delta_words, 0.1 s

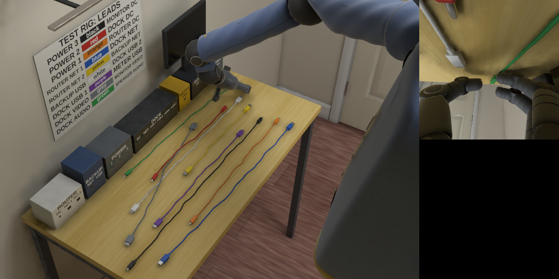R 107 1352 1711, 39 68 62, -84 -1 54, 24, tips 0 -24 159, 15 22 159, -15 23 160. Base. Camera 1370, 0 69 72, 100 0 0

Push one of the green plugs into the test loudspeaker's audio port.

R right 15 down 2 away 10 tipaway 0 open 1t500499500i500502503m500501500 B500500500
